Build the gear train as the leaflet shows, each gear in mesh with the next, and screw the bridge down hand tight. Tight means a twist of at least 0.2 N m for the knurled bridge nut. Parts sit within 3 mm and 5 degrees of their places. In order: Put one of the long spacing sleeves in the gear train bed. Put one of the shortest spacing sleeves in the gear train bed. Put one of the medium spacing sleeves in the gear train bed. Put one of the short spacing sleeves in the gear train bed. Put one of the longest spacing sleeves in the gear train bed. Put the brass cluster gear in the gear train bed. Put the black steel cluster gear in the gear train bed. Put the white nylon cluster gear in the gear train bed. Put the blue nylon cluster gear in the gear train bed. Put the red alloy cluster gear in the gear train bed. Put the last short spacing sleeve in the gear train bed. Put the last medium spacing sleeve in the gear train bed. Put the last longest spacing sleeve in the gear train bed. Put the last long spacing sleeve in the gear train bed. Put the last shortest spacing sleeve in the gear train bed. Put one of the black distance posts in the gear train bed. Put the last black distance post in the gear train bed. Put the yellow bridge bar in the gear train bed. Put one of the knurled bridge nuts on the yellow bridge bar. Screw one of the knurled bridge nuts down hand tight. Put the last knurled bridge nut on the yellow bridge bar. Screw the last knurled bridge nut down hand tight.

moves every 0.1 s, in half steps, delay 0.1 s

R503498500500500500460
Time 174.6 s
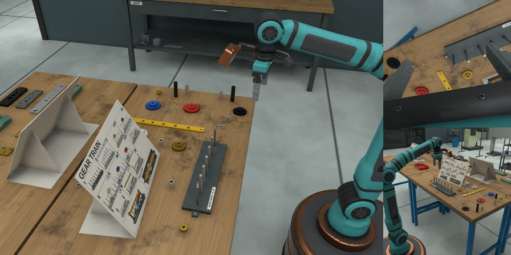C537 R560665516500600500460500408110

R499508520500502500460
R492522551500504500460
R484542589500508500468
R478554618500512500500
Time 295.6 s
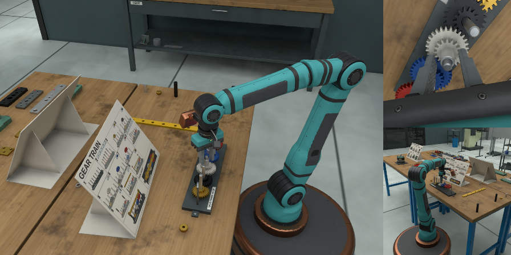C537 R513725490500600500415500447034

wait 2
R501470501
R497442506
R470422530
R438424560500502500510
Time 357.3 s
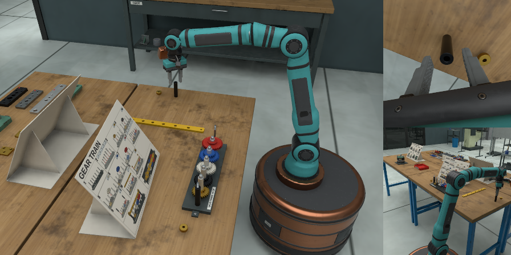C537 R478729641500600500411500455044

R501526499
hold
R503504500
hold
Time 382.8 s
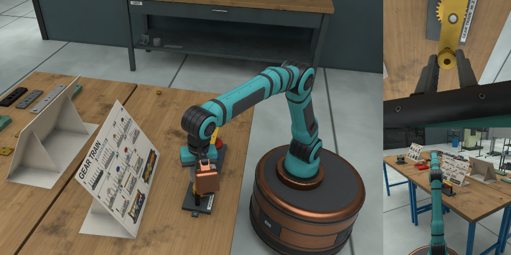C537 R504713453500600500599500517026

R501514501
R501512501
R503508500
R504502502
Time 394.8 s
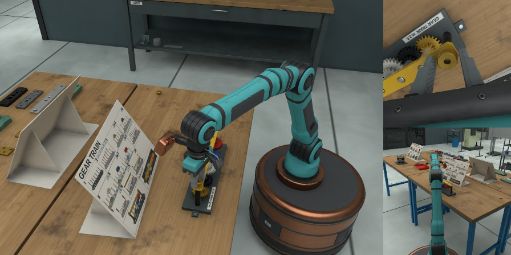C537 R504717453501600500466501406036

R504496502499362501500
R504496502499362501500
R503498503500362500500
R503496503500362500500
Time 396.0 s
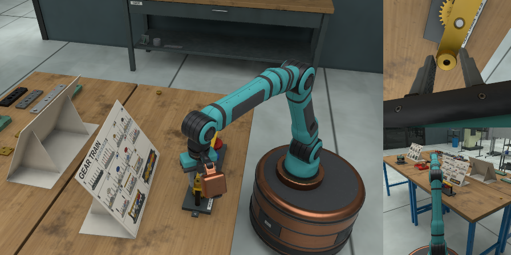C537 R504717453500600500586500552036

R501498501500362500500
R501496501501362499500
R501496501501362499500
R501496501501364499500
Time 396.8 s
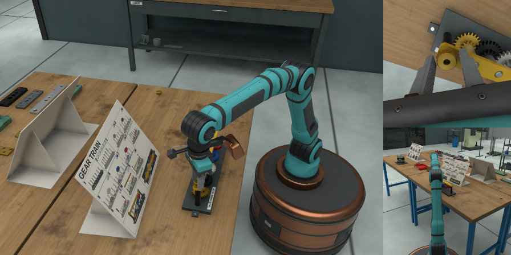C537 R504717453500600500453500588036

hold
R501498501
R501498501500500500480
hold
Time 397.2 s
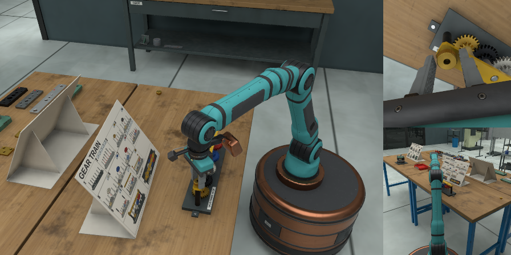C537 R504717453500600500451500587027

hold
hold
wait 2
R503496503500546500500
R503496503500592500500
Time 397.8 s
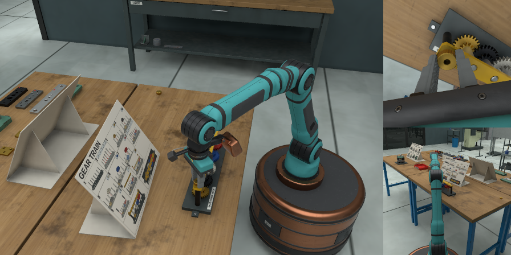C537 R504717453500600500454500589026

R503496503500628500500
R503496503500636500500
R503496503500638500500
R503496503500638500500
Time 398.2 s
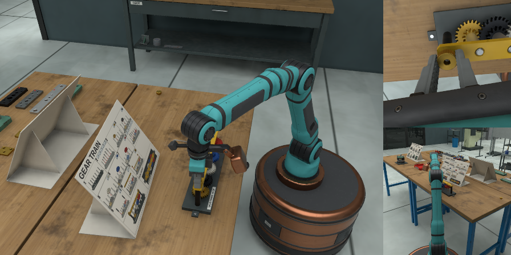C537 R504717453500600500531500595026

R503496503500638500500
R503496503500636500500
R503496503500638500500
R503496503500638500500
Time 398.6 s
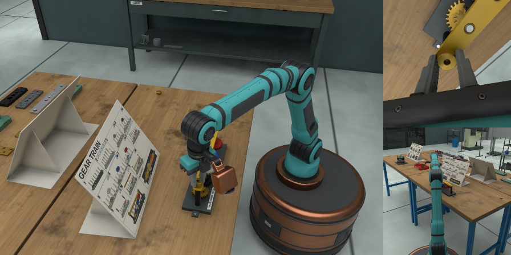C537 R504717453500600500591500542026

R503496503500638500500
R503496503500636500500
R501496501500636500500
R501496501500638500500
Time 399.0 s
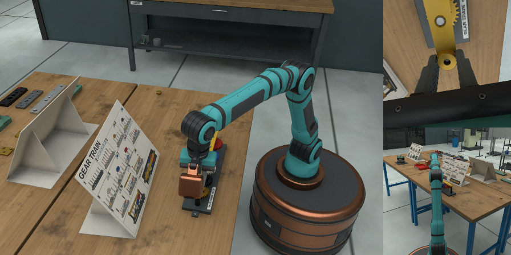C537 R504717453500600500593500463026

R501496501500638500500
R501496501500638500500
R501496501500638500500
R501496501500638500500
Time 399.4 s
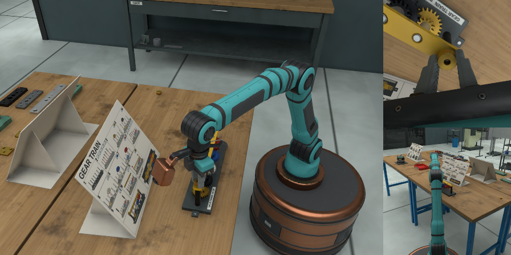C537 R504717453500600500535500406026

R501496501500638500500
R501496501500636500500
R501496501500636500500
R501496501501638501500
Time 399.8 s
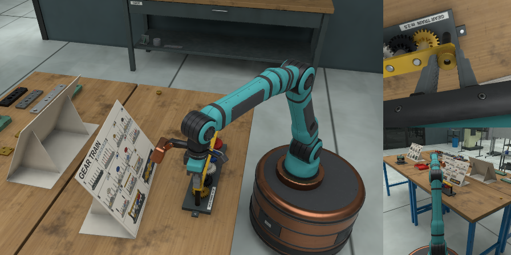C537 R504717453500600499456499410026

R501496501500638500500
R503496503500638500500
R503496503500638500500
R503496503501638499500
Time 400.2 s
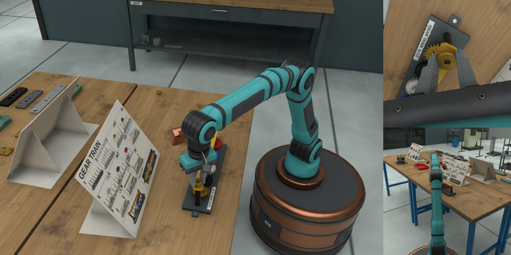C537 R504717453500600499404499472026

R503496503501638499500
R503496503500630500500
R503496503500592500500
hold
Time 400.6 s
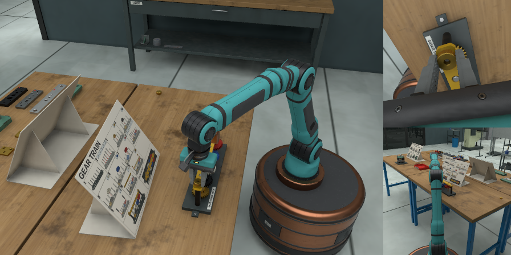C537 R504717453499600500411500546026

hold
hold
hold
R503496503500454500514
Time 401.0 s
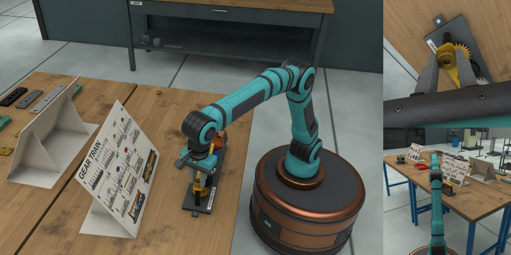C537 R504717453499600500414500551026

R503496503500408500510
R501496501500370500500
R503498500500362500500
R503498500500362500500
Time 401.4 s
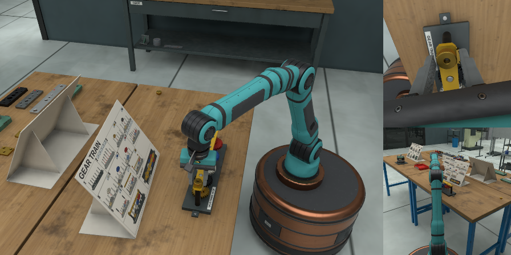C537 R504717453500600500400500491036

R504498502501362501500
R501496501501362501500
R501496501499362501500
R501496501500362500500
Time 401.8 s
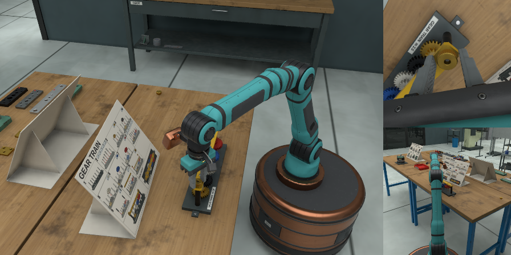C537 R504717453500600500439500421036

R503496503499362501500
R504496502499364501500
R504498502499364501500
R503496503500364500500
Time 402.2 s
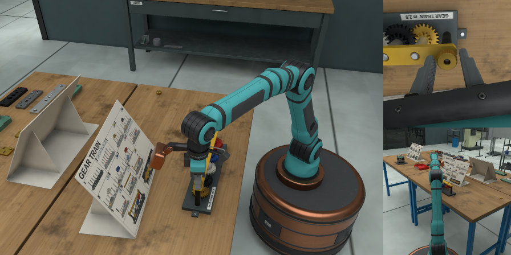C537 R504717453500600500516500401036

R501498501500362500500
R501496501500362500500
R501498501499362499500
R503496503499362499500
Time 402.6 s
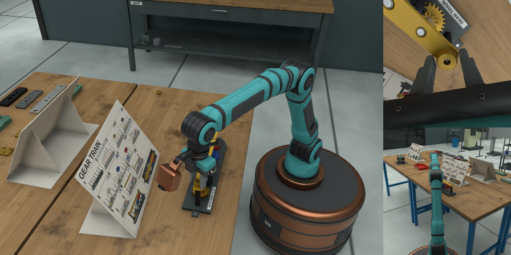C537 R504717453500600500584500445036

R503496503499362499500
R503496503500362500500
R501496501500364500500
R501496501500364500500
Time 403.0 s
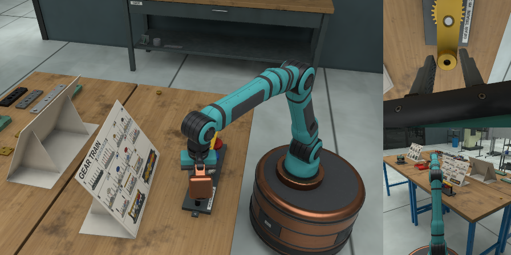C537 R504717453500600500597500524036

R501496501499364499500
R501498501499362499500
R503496500500362500500
R503498500500362500500
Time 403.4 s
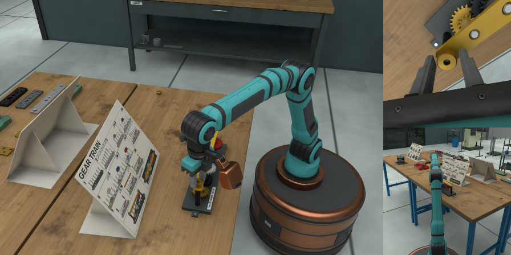C537 R504717453500600500549500587036

R503496500500362500500
R503496503501362499500
R501496501501370501500
R503498503501408501500
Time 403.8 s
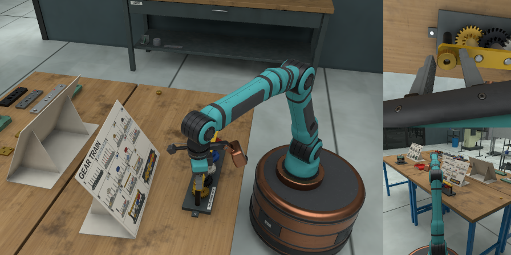C537 R504717453500600500469500595036

hold
hold
R501496501
hold
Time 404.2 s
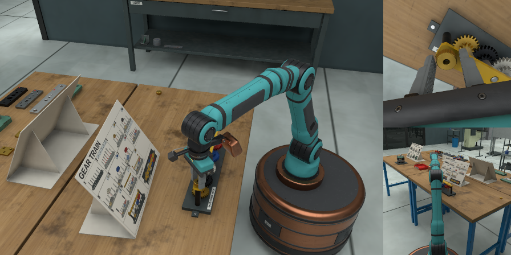C537 R504717453500600500450500587036

R503496500500500500480
hold
hold
hold
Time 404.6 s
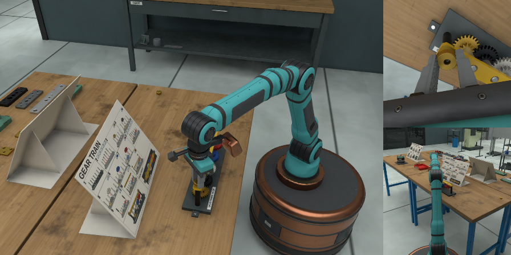C537 R504717453500600500450500587026

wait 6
R503498500500546500500
R503498500500592500500
R503498500500628500500
R503498500500636500500
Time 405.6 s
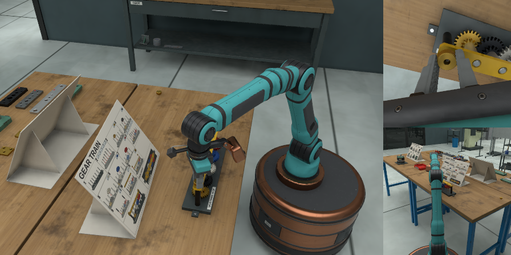C537 R504717453500600500490500599026

R503498500500638500500
R503498500500638500500
R503498500500638500500
R503498500500636500500
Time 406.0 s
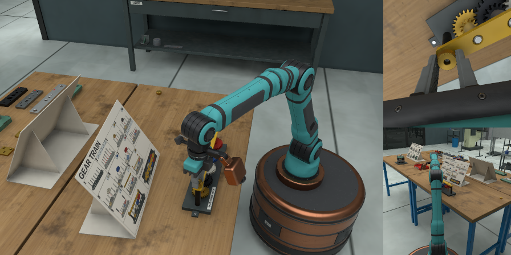C537 R504717453500600501566499575026

R503498500499638501500
R503498500499638501500
R503498500499638501500
R503498500499636501500
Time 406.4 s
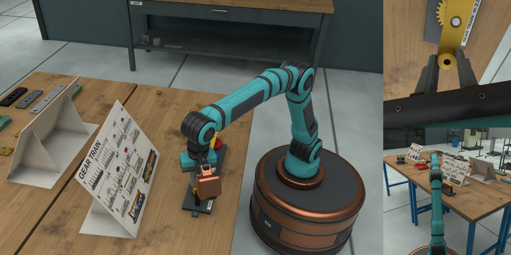C537 R504717453501600501600499502026

R503498500499636501500
R503498500499638501500
R503498500500638503500
R503498500501638501500
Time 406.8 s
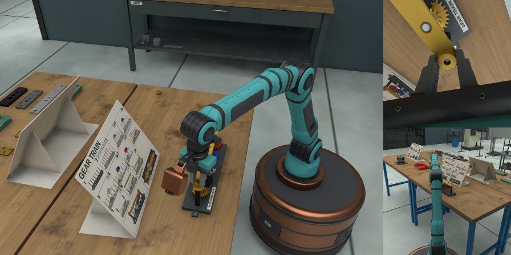C537 R504717453501600500570499429026

R503498500500638500500
R503498500500638500500
R503498500500638500500
R503498500500636500500
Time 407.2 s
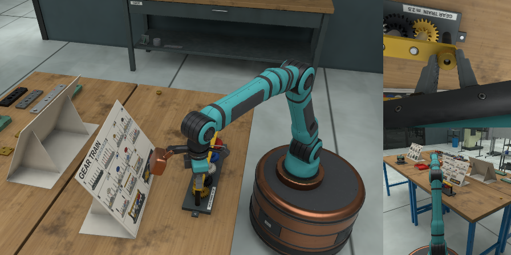C537 R504717453500600500495500400026

R503498500500638500500
R503498500500638500500
R503498500500638500500
R503498500500636500500
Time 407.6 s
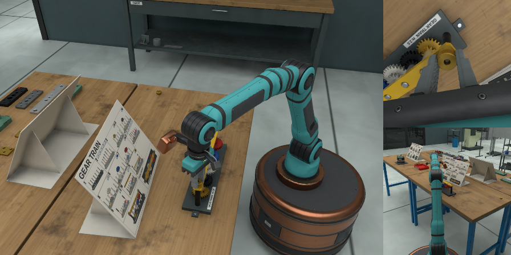C537 R504717453500600499423500436026

R503498500500636500500
R503498500500638500500
R503498500500638500500
R503498500500630500500
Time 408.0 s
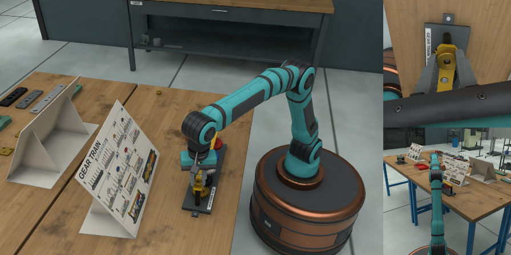C537 R504717453500600500401500512026

R503498500500592500500
R503498500500548500500
hold
hold
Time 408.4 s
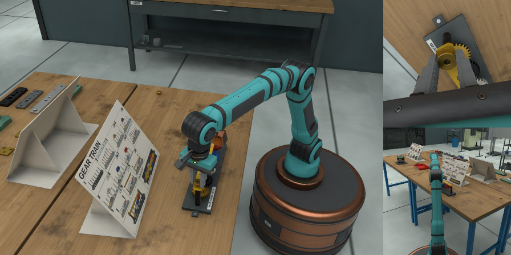C537 R504717453500600500414500551026

hold
R503498500500454500515
R503498500500408500510
R501496501500370500500
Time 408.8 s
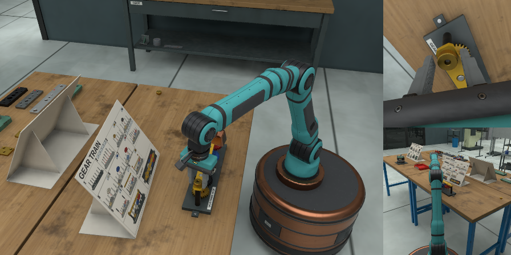C537 R504718453500600500405500532036

R503496503500362500500
R503496503500362500500
R504496502500362500500
R501496501499362501500
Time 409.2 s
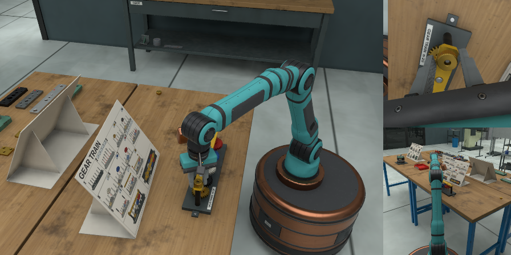C537 R504718453500600500412500452036

R501496501499362501500
R503496503499362501500
R504496502499362501500
R504496502499362501500
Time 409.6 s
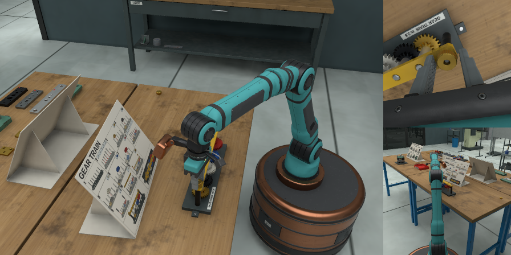C537 R504718453500600500476500403036

R501498501499364501500
R501498501500364500500
R501498501500362500500
R503496503500362500500
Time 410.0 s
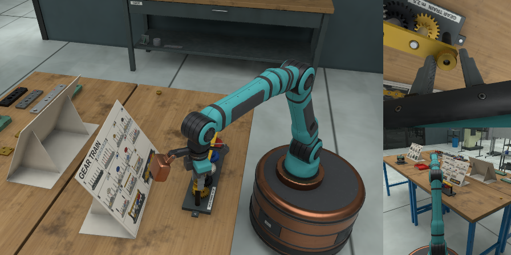C537 R504718453500600500554500416036

R503496503499362501500
R503496503497364500500
R501496501499362499500
R501496501500362500500
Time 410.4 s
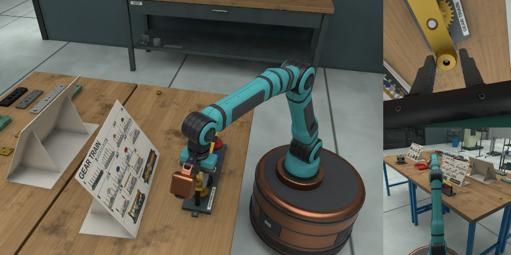C537 R504718453500600500599500483036

R501496501500362500500
R504496502500364500500
R503496503500364500500
R501498501500362500500
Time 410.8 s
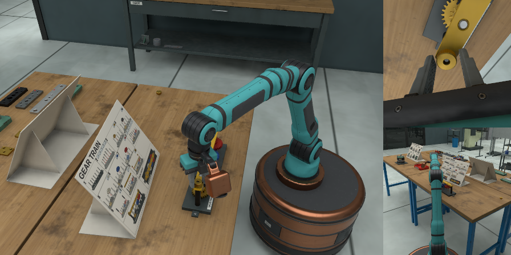C537 R504718453500600500580500560036

R501498501501362499500
R501496501501362499500
R501496501501364499500
R501496501500362500500
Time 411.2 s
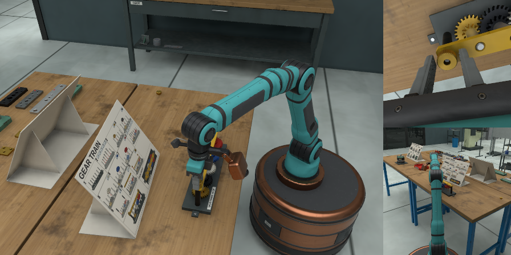C537 R504718453500600500510500600036

R503496500500370500500
R503498500500408500500
hold
R503498503500486500500
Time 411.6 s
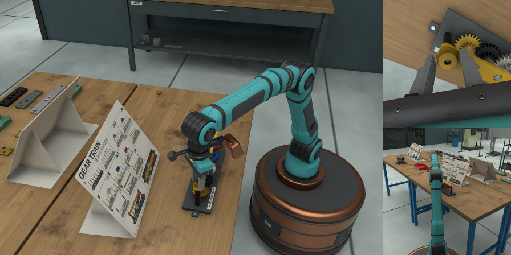C537 R504718453500600500451500587036

R503496503
hold
R501496501501502501480
hold
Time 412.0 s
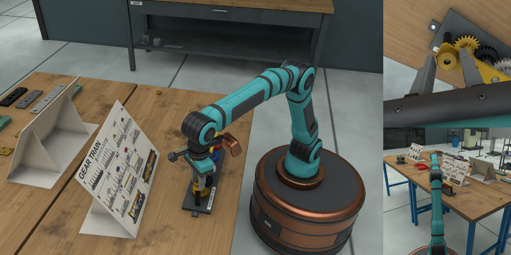C537 R504718453500600500450500587026

hold
R503496500500500500500
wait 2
R503496500500544500500
R503498500500590500500
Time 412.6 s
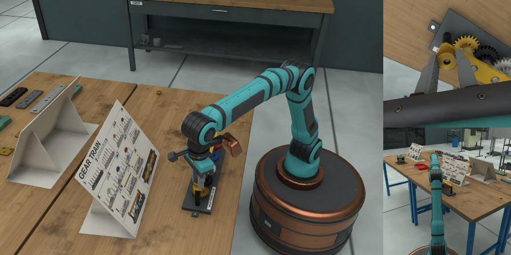C537 R504718453500600500454500589026

R503498500500626500500
R503498500500634500500
R503498500500634500500
R503498500500634500500
